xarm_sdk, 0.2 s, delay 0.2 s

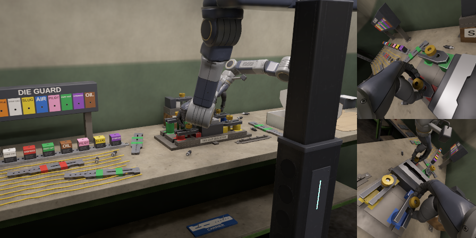R 561 -119 114, 0 0 -100, -14 99 0, 38, tips 14 20 124, 24 73 125, 6 73 125, -10 40 66, -21 39 60. L 458 106 94, 1 0 -100, -49 -87 0, 37, tips 15 -21 124, 24 -73 126, 6 -73 126, -10 -40 66, -22 -39 59. Base. Camera -778 804 518, 85 -45 -27, -46 -89 1
right.set_servo_cartesian([560.8, -119.1, 114.2, 180.0, -0.1, -171.8])
right.set_gripper_position(337)
right.move_thumb(14.5, 20.3, 124.4)
right.move_index(23.7, 73.2, 125.0)
right.move_middle(6.4, 73.5, 125.4)
right.move_ring(-10.2, 40.4, 66.1)
right.move_little(-21.2, 39.3, 59.7)
left.set_servo_cartesian([457.6, 106.3, 94.3, -179.8, -0.3, -29.6])
left.set_gripper_position(329)
left.move_thumb(15.0, -20.9, 124.1)
left.move_index(23.8, -73.2, 125.6)
left.move_middle(5.7, -73.0, 125.6)
left.move_ring(-9.6, -40.2, 65.7)
left.move_little(-21.6, -39.4, 59.3)
base.move(0.0, 0.0, 0.0)

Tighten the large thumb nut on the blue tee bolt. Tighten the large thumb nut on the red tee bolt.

right.set_servo_cartesian([559.7, -119.9, 115.8, 180.1, -0.2, -169.5])
right.set_gripper_position(341)
right.move_thumb(14.6, 20.3, 124.5)
right.move_index(23.7, 72.8, 125.0)
right.move_ring(-10.2, 40.4, 66.3)
right.move_little(-21.5, 39.3, 58.9)
left.set_servo_cartesian([455.3, 105.9, 94.7, -179.9, 0.1, -27.4])
left.set_gripper_position(326)
left.move_thumb(15.1, -21.4, 124.1)
left.move_index(23.8, -72.5, 125.6)
left.move_ring(-9.6, -40.7, 65.5)
left.move_little(-21.5, -39.4, 59.5)
base.move(0.1, 0.2, 0.0)
